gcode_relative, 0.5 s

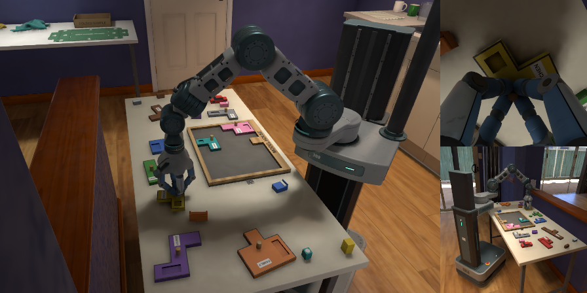R 505 -345 38, 0 0 -100, -54 -84 0, 8, tips 0 -14 157, 12 0 157, 0 14 157, -15 0 157. Base. Camera 1063 204 729, -68 -47 -56, -58 81 3

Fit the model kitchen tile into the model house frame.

G91 G1 X-33.1 Y-7.6 Z56.2 A0.3 B0.2 C13.6 S0.0
M100 (thumb) 0.0 4.9 -4.5
M100 (index) -7.1 0.0 -6.3
M100 (middle) 0.0 -7.9 -6.5
M100 (ring) 6.5 0.0 -6.9
